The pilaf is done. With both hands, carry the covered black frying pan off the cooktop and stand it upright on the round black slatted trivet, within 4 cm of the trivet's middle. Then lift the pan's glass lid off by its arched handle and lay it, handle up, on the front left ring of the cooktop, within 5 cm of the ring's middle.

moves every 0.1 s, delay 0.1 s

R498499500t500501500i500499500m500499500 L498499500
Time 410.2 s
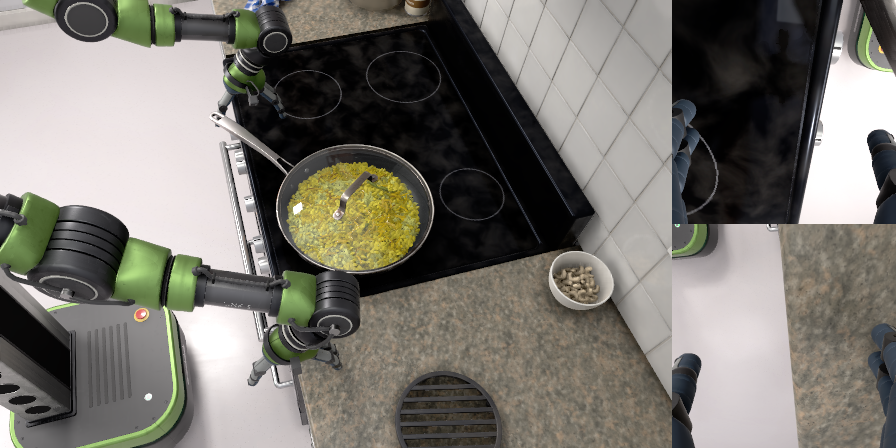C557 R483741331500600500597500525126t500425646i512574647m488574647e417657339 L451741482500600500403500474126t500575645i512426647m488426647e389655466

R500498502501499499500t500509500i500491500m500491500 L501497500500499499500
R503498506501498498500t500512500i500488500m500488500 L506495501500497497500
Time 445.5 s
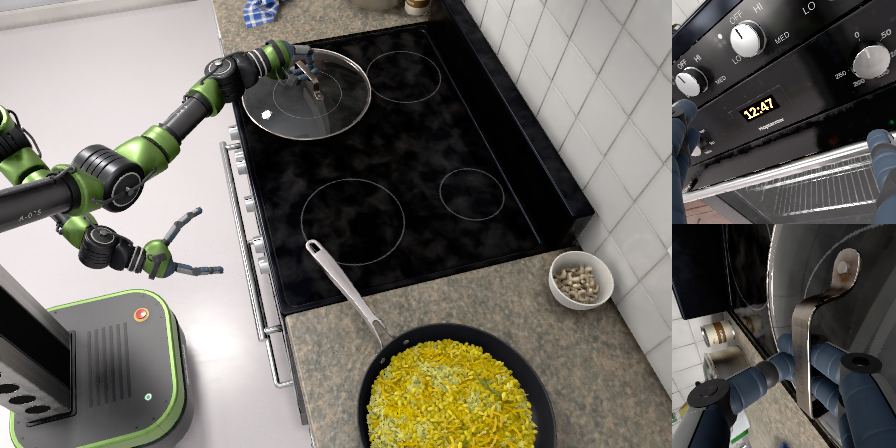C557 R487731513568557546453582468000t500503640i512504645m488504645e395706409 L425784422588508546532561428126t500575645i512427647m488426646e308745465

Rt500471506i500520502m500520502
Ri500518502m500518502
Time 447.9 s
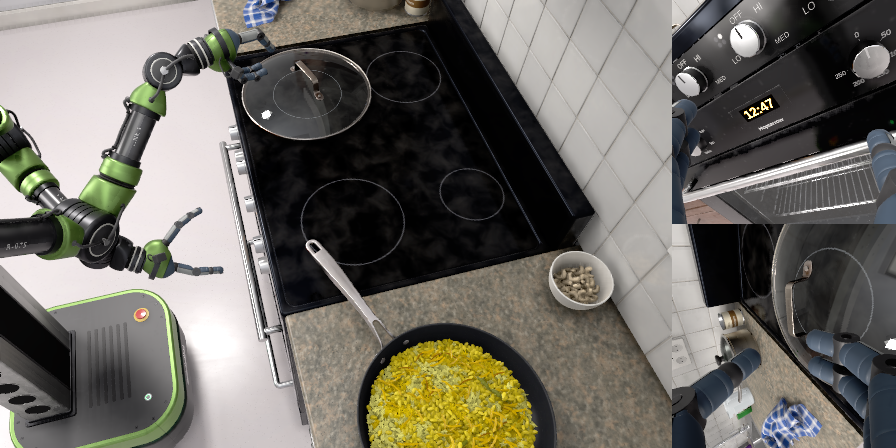C557 R461710495568558546452582467036t500473646i512526646m488526646e379728394 L425784422588508546532561428126t500575645i512427647m488426646e308745465

hold
hold
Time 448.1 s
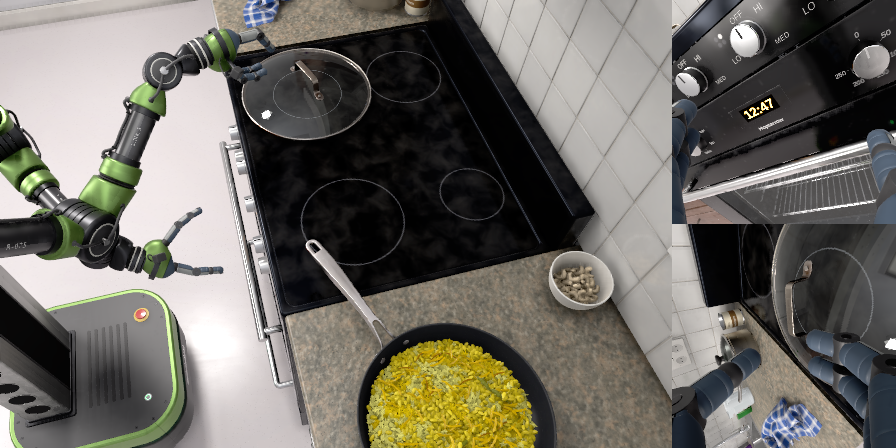C557 R461710495568558546452582467036t500473646i512526646m488526646e379728394 L425784422588508546532561428126t500575645i512427647m488426646e308745465

hold
hold
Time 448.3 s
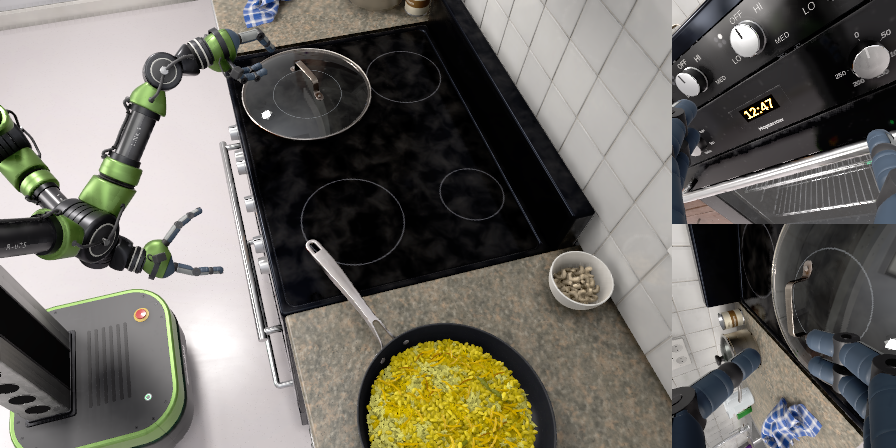C557 R461710495568558546452582467036t500473646i512526646m488526646e379728394 L425784422588508546532561428126t500575645i512427647m488426646e308745465

done
